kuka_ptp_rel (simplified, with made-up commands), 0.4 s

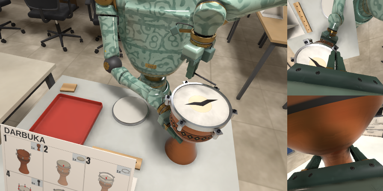R joints 32 -5 -63 75 -37 -16 -117, 482 225 129, 63 77 -11, 77 -63 0, 82. L joints 144 41 -122 122 146 -89 -26, 393 176 352, -1 0 -100, -87 50 1, 4. Torso joints 296. Base. Camera 894 113 732, -68 -13 -72, -24 97 5

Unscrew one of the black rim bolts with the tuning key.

R: GRIP(72.0)
L: PTP_REL {A1 0.12, A2 -0.31, A3 0.21, A4 0.36, A5 0.11, A6 0.24, A7 0.49}
L: GRIP(0.0)
